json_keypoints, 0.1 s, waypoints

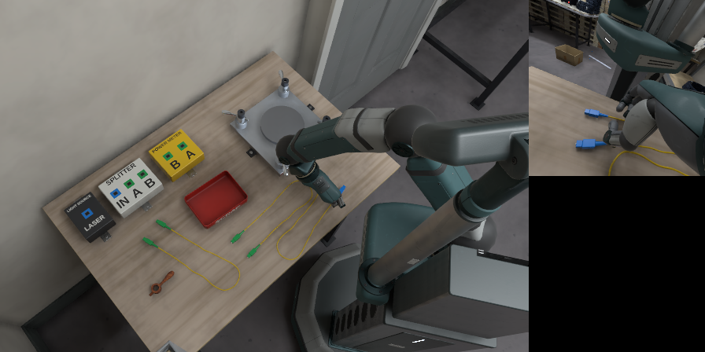R 182 293 28, 27 -25 -93, -68 -74 0, 12, tips 17 28 106, 18 66 108, 6 43 74. Base. Camera -353 454 1199, 42 3 -91, 20 -98 6
{"arm": {"points": [149.9, 322.6, 139.9, 192.6, 304.9, 28.0, 171.1, 281.5, 28.0], "thumb": [17.4, 27.9, 106.4], "index": [17.6, 65.7, 107.8], "middle": [6.4, 43.5, 74.2]}, "base": [0.0, 0.0, 0.000]}

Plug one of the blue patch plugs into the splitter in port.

{"arm": {"points": [175.6, 300.4, 123.3, 215.7, 277.7, 11.4, 192.5, 256.7, 11.7], "thumb": [17.4, 27.7, 106.5], "index": [17.3, 66.0, 108.3], "middle": [5.9, 43.5, 74.2]}, "base": [1.0, 0.0, 0.000]}
